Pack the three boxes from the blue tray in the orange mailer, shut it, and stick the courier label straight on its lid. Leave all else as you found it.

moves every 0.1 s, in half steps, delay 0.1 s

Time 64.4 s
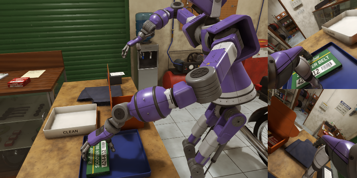C523 R496570553491600499403491477096t515488623i521606624m504606625r487607622e577500607 L460632397498600508599500517096t515509624i521398625m504397625r487397622e552554383

L498516501
L500510500i501499500
L500504500
hold
hold
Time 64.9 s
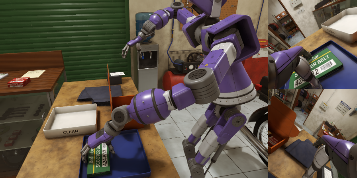C523 R496570553491600499403491477096t515488623i521606624m504606625r487607622e577500607 L459634397498600508599500517096t515509624i522397625m504397625r487397622e552556385

Lt500494500i499505500m500505500r500505500
Lt500488500i499511500m500511500r500510500
Lt500494501i500506501m500501500r500505500
Lt500497501i500501501m500501500r500503500
Lt500490502i500503501m500500501
Lt500484502i500508502m500503501
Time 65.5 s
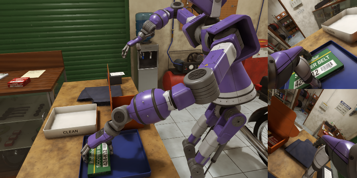C523 R496570553491600499403491477096t515488623i521606624m504606625r487607622e577500606 L459634397498600508599501517085t515502625i521403626m504402625r487403622e552556385

Li500508501r500502500
Lt500486500i500509501m500505500r500503500
Lt500487500i500510501
L500502500r500504500
Lt500486500i500510501m500505500
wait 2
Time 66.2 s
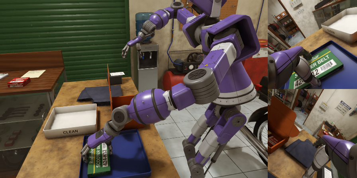C523 R496570553491600499403491477096t515488623i521606624m504606625r487607622e577500606 L459634397498600508599501517080t516499625i521405626m504404625r487404621e552556385

Lt500485501r500504501
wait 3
Lr501502500
R499496503
R498492508498502501500
R498490515497506502500e517520516
R498488520495508503500e523528521
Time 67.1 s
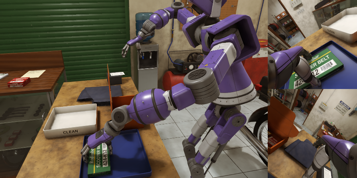C523 R495569554491600498403490478096t515488623i521606624m504606625r487607622e578500607 L459634397498600508599501517080t516499625i521405626m504404625r488404622e552556385

R500484526494508506500e525536522
R499478533494510506500e534536524
R502480541491514505500e535542523
R504482552491518505500e541550524
R507482564490520506500e550556523
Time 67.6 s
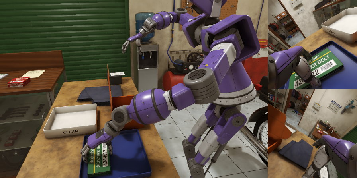C523 R495564563485599493402485489096t515488623i521606624m504606625r487607622e586509613 L459634397498600508599500517080t516499625i521405626m504404625r488404622e552556385

R510490569490524506500
R512496565489524505500
R511504552489522502500
R506512541488520500500
R502516529488518500500e514550500
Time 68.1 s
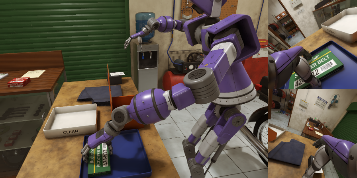C523 R498563579479597486403481512096t515488623i521606624m504606625r487607622e598527618 L459634397498600508599501517080t516499625i521405626m504404625r488404622e551556385

R498518515488514500500e504558500 Le497496499
R494520501486510500500e490564495
R483518484484508501500e479568492
R478524469486504500500e465564489
R476514458490500499500e458554486
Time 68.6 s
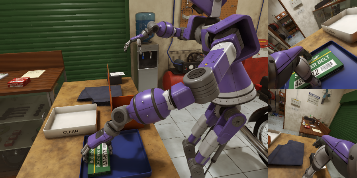C523 R496567580477594476404483524096t515488623i521606624m504606625r487607622e597543617 L459634397498600508599500517080t516499625i521405626m504404625r488404622e551555385

R471506445490496499500e450550484
R467498436491492501500e441540480
R466496427496490500500e434532477
R467486417499488503500e427520473
R467478412502486503500e426510471
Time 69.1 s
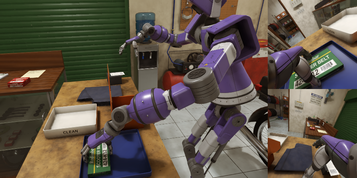C523 R488568562479592468403485519096t515488623i521606624m504606625r487607622e582555612 L459634397498600508599500517080t516499625i521405626m504404625r488404622e551555385

R470474410505486504500e424500469
R476468411506486506500e426488468
R479464412509484506500e428480467
R483464416513484506500e431472465
R488464423516486507500e437466466
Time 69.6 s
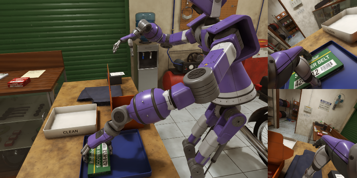C523 R481560538480594471402480504096t515488623i521606624m504606625r487607622e562554603 L459634397498600508599501517080t516499625i521405626m504404625r488404622e551555385

R491464428517488508500e444462466
R494466438517490508500e449460468
R496466444515492509500e458458470
R498472452515492509500e464460473
R500472458514494508500e471460476
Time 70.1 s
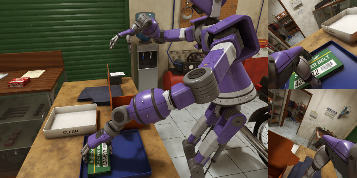C523 R479551521475595484404473491096t515488623i521606624m504606625r487607622e547544594 L459634397498600508599500517080t516499625i521405626m504404625r488404622e551555385

R501478467513496506500e476466477
R500480474511496507500e481470481
R500486481510496505500e487478487
R500490486507498503500e491484489
R499492491504500502500e495488496
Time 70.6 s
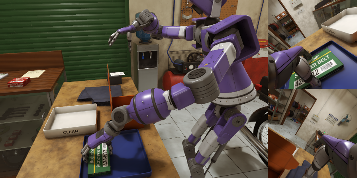C523 R479546514469595494406469484096t515488623i521606624m504606625r487607622e541535589 L459634397498600508599500517080t516499625i521405626m504404625r488404622e551555385

hold
R502500499 Lr499503500
hold
hold
R499502494t500501500i500499500m500499500r500499500 L500482500
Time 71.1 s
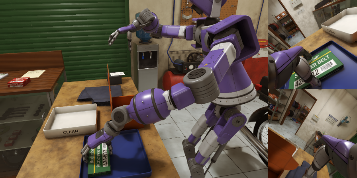C523 R479545514469595495406468484096t515488623i521606624m504606625r487607622e540533588 L459634397498600508599500517080t516499625i521405626m504404625r487405622e551555385

R497504488t500506501i500494501m500493500r500493500 L504462500
R498502485t500511501i500489501m500488500r500488500 L519442505
R499502484499500503500t500515501i500486501m500488500r500488500 L544436510500502500500
R499502484t500513500i500488500m500488500r500488500 L572442517
R499504484t500512500i500489500m500488500r500488500 L588456521t499484501m501503501r501504500
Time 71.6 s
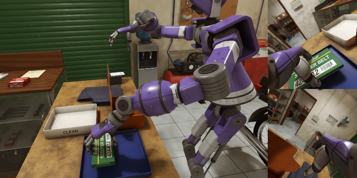C523 R478546510468595495407467484077t515501624i521592626m504594625r488594622e538533586 L466622398498600508599501516080t516499625i521405626m504404625r487405622e557550379

R496506479t500513500i500489500m500488500r500488500 L594464522
R492508472t500513500i500488500m500488500r500488500 L596464523
R490508469t500511500i500488500m500488500r500488500 L593466529
R490506469t500505500i500497500m500493500r500493500 L589468541
R493506469499500503500t500508499i500495499m500497499r500494500 L559476565502502499500
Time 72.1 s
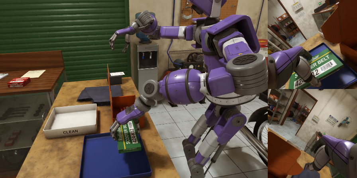C523 R476547503468595495407468484041t515519624i521574626m504575625r488575622e535534580 L491613405498600508599501517080t515499625i521405626m505404626r488405621e576541369

R491506470t500499500i500497500m500498500r500498500 L524486589
R487508471t500501500i500498500m500499500r500498500 L499496604501502497500e442524520
R484506470t501512498i500493499m500495500r500499500 L485500606e425530530
R484506470t500501500i500499500m500498500 L480498604e420534538
R487506471t500506499i500495499m500498499 L483500605e420538545
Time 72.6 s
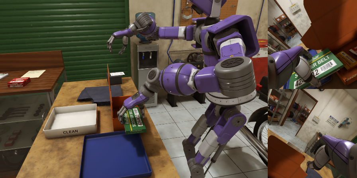C523 R473549495467594494407467484028t516527624i521569625m504571625r488571622e531535573 L494610429499600508599500516080t515499625i521405626m505404626r488405621e569544371

R488504472t499495501i500502501m500500501 L482498603e422536553
R486504473 L480498604e422532560
R486504478m500500501 L480498601e426530567
R489506483i500501500 L482500603e429530572
R493500485 L481500599e438524574
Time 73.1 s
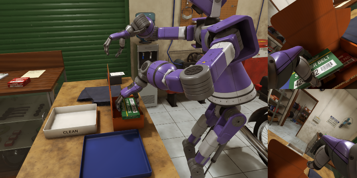C523 R470550488467594494407467484031t515524624i521570626m504570626r488571622e528535566 L489610457499600508599500516080t515499625i521405626m505404626r488405621e548553386

R494502487 L483506590e446522573
R493502488 L486518561t501484501m499503500e467520553
R493504488 L490530530e486518527
R496502490 L495522508
R500500496
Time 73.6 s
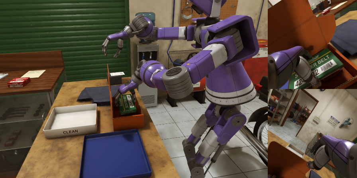C523 R468551485467594494407466484032t515523624i521570625m504570626r488571622e527535562 L485615474499600508599500515080t516499625i521405626m504404626r488405621e537559402

hold
L501498502
R500502500t500503500i500497500m500496499r500497500 L500502500
R497510499t500505500i500495500m500494499r500495500 L500516500
R492518498i500495500r500495500 L499532498t499484500r500504501
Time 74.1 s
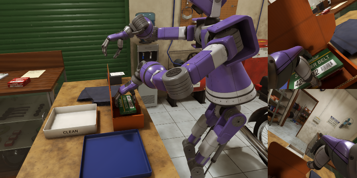C523 R468551485467594494407466484029t515525624i521569626m504568625r488570622e527535562 L485616474499600509599500515080t516499625i521405626m504404626r488405621e537560402

R492522498t500504500i500494500m500495500r500495500 L497548499
R492520498t500504500i500494500m500496500r500495500 L496556498500498500500
R492522498t500504500i500494500m500496500r500495500 L497550499
R492520498501498502500t500504500i500494500m500495500r500495500 L500536500
R494512499t500504500i500494500m500496500r500495500 L500518500r500503500
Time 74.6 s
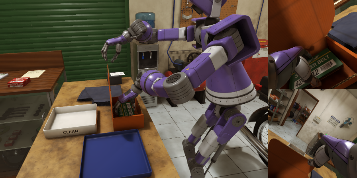C523 R465557484467594494407466484014t515531624i521560626m504561625r488562622e527538561 L484628473499600509599500516079t516499625i521405626m504404626r487405622e538566404

Rt500504500i500494500m500496500r500495500 L500506500
Rt500504500i500494500m500495500r500495500
Rt500505500i500495499r500495500
R500502500t500505500m500495500r500495500 Lt499488501i500507501m500502500r500503500
R500508500t500505500m500496500 L500496500t500496500i500502500m500501500r500501500
